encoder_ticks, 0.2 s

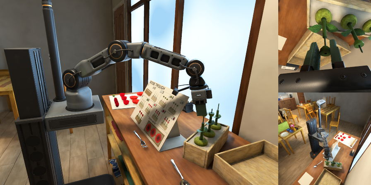R joints 41 55 51 1 61 -2, 552 -428 228, 17 -14 -97, 64 77 0, 24. Torso joints 577. Base. Camera 91 -939 500, 32 90 -28, 94 -33 0
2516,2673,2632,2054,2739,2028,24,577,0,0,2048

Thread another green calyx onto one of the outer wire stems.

2517,2677,2636,2054,2732,2028,0,577,0,0,2048
